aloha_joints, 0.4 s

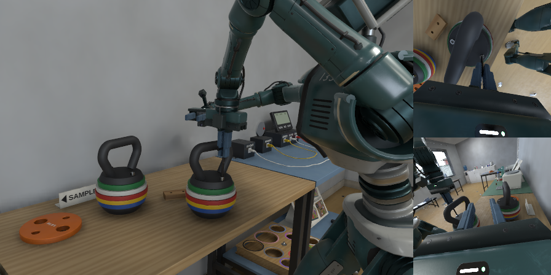R joints 80 77 -97 81 5 72 -108, 476 -326 264, 25 97 -1, 97 -25 0, 34. L joints 134 -11 -124 98 -42 52 140, 348 -91 201, 2 -3 -100, -88 47 -3, 6. Torso joints 376. Base. Camera 304 751 412, 11 -97 -20, -99 -12 3
[2.346, -0.183, -2.161, 1.708, -0.727, 0.903, 2.435, 0.05, 1.396, 1.346, -1.693, 1.412, 0.094, 1.263, -1.880, 0.31, 0.376, 0.000, 0.000, 0.000]

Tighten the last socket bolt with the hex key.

[2.222, -0.105, -2.053, 1.716, -0.923, 1.003, 1.791, 0.00, 1.396, 1.346, -1.693, 1.412, 0.094, 1.264, -1.881, 0.31, 0.376, 0.000, 0.000, 0.000]
